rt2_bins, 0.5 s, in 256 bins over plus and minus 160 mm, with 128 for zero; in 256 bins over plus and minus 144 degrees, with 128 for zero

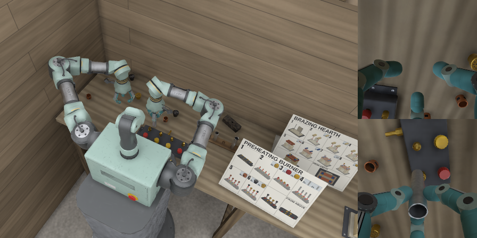R 397 80 1026, -1 0 -100, -75 66 0, 17, tips 0 -15 146, 14 8 146, -15 9 146. L 445 300 990, 0 0 -100, 77 64 0, 44, tips 0 30 146, 26 -15 146, -26 -15 147. Base. Camera -393 -288 2232, 56 17 -81, 41 -90 10

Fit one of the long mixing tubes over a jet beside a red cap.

0 125 137 122 128 128 129 251 128 128 128 128 128 128 128 128 128 128 128 128 128 128 128 177 128 128 128 128 128 128 128 128 128 128 128 128
